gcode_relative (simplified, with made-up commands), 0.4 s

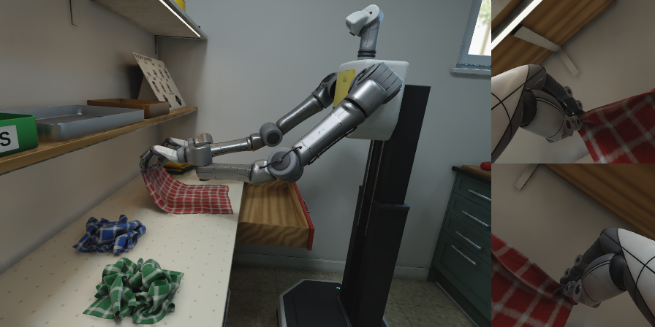R 920 -173 960, 66 14 -74, 73 15 67, 0, tips 17 44 134, 26 54 136, 5 53 136, -12 51 131. L 880 123 989, 67 2 -74, -74 -2 -67, 0, tips 18 -48 133, 28 -57 135, 7 -55 134, -11 -52 132. Base. Camera 472 1138 1313, 2 -97 -26, -100 -4 7

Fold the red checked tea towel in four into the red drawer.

T1 G91 G1 X2.2 Y0.7 Z-1.6
T1 M100 (thumb) 0.0 1.0 0.0
T2 G91 G1 X1.2 Y0.5 Z-1.4 A0.0 B0.0 C0.0 S0.3
M100 (base) -0.3 -0.1 0.0
